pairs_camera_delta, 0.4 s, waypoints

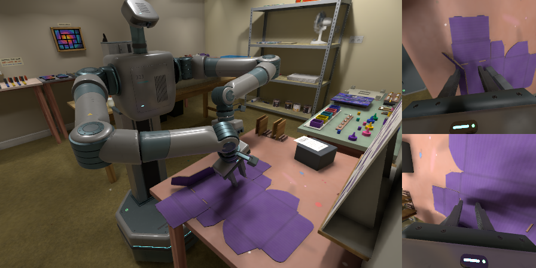R 142 167 766, 30 61 74, -70 66 -27, 38. L 122 105 829, 15 96 25, 62 10 -78, 55. Base. Camera 524, -3 -89 -45

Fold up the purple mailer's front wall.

R: position x=-5 y=-14 z=-9 rotation rx=-0.6 ry=-0.5 rz=+1.0 grip=+2 | L: position x=-6 y=+26 z=+26 rotation rx=+8.4 ry=-5.5 rz=+11.6 | base forward=+0 left=+0 turn_left=+0.0
